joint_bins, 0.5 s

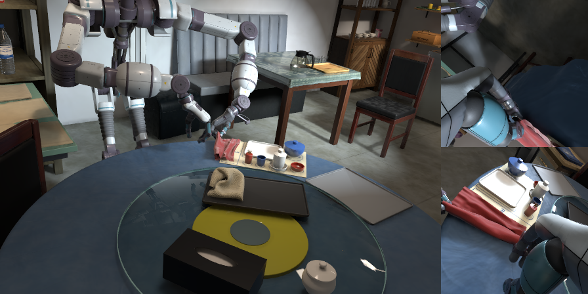R joints 92 23 -89 98 58 -60 29, 667 125 91, -10 -11 -99, 63 76 -15, 31, tips 22 33 153, 30 84 155, 6 84 155. L joints 75 78 -102 103 1 34 -68, 546 320 19, 80 -59 -11, 55 65 52, 0, tips 24 -47 153, 30 -69 154, 5 -64 156. Torso joints 483. Base. Camera 2048 -608 794, -76 48 -43, 49 86 9

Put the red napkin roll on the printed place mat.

128 128 128 128 128 128 128 67 128 128 128 128 128 128 128 128 128 120 121 131 109 155 171 154 0 128 124 127 128 131 127 128 129 127 128 128 128 128
